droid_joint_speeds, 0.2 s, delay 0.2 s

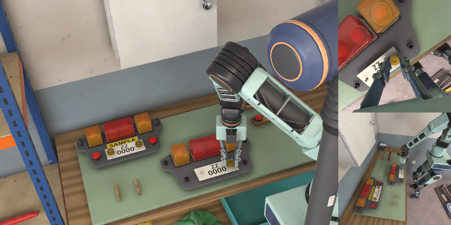R joints -60 46 -48 124 60 38 172, 400 132 70, 1 0 -100, -40 -92 0, 24. Torso joints 427. Base. Camera -565 561 1187, 74 -18 -64, -30 -95 -8

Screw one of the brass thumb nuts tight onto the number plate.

[0.01, -0.01, 0.01, 0.00, -0.01, 0.00, 0.00, 0.74, -0.001, 0.000, 0.000, 0.00]
